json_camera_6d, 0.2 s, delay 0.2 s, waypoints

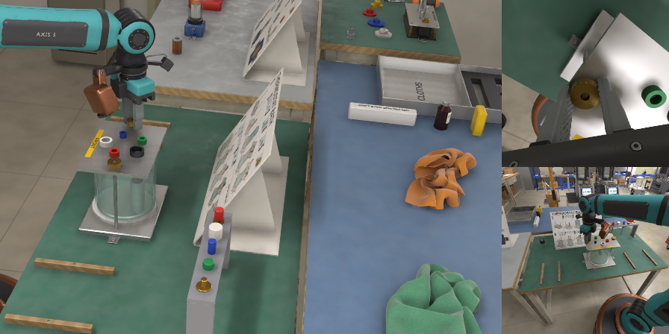R -273 -107 1762, -7 83 55, 67 45 -60, 28. Camera 1841, 7 -84 -54
{"arm": {"position": [-0.273, -0.107, 1.762], "rotation": [0.742, -0.322, 0.588, 0.667, 0.446, -0.597], "gripper": 0.028}}

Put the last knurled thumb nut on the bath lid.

{"arm": {"position": [-0.273, -0.105, 1.763], "rotation": [0.747, -0.319, 0.583, 0.661, 0.449, -0.601], "gripper": 0.038}}
